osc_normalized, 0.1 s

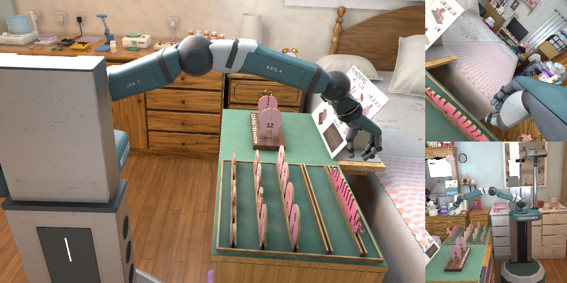R 60 -776 212, 0 -1 -100, -2 -100 1, 20, tips 15 29 125, 21 64 125, 4 64 125. Base. Camera -782 -342 706, 87 -2 -49, 0 -100 3

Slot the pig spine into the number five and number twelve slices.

[0.006, -0.001, -0.001, 0.000, 0.000, 0.000, 0.58, 0.000, 0.000, 0.000, 0.000, 0.000, 0.000, 0.000, 0.000, 0.000, 0.089, 0.000, -0.018]
